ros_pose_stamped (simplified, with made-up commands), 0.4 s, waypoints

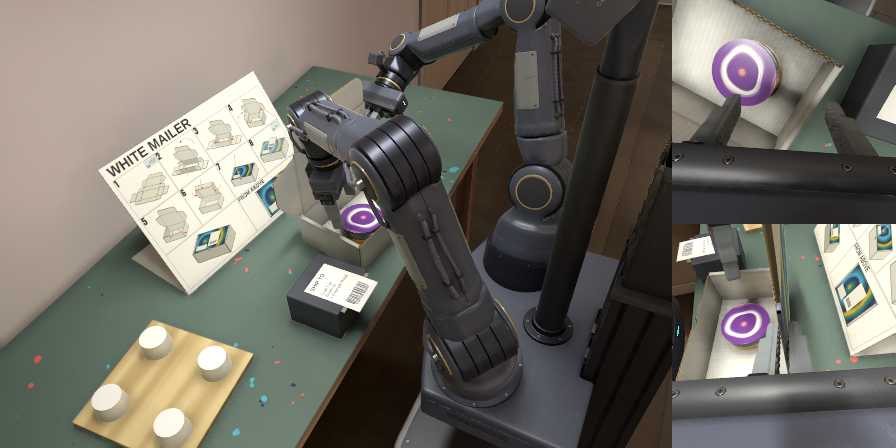R 452 -171 158, 14 86 -50, 99 -16 0, 8. L 391 16 129, -12 -13 -98, -24 97 -10, 82. Base. Camera -66 727 872, 41 -61 -68, -87 -49 -9
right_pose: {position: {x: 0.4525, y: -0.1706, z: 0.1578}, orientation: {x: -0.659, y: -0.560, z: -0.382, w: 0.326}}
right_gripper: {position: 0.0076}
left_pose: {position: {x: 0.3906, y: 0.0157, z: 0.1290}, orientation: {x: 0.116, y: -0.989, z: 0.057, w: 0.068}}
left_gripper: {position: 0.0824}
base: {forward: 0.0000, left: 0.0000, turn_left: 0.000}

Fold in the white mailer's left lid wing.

right_pose: {position: {x: 0.4524, y: -0.1707, z: 0.1580}, orientation: {x: -0.660, y: -0.560, z: -0.382, w: 0.325}}
right_gripper: {position: 0.0053}
left_pose: {position: {x: 0.3995, y: 0.0633, z: 0.1365}, orientation: {x: 0.255, y: -0.955, z: 0.099, w: 0.112}}
left_gripper: {position: 0.0674}
